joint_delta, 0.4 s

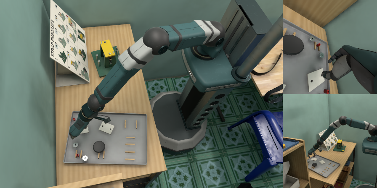R joints -19 65 74 1 -25, 729 227 64, 17 -21 -96, 78 62 0, 21, tips 15 21 124, 15 71 126, 7 43 75. Torso joints 719. Base. Camera 580 617 1083, -17 -46 -87, -97 21 8

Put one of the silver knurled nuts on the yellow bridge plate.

R470586355558512500t500500500i500500500m500500500
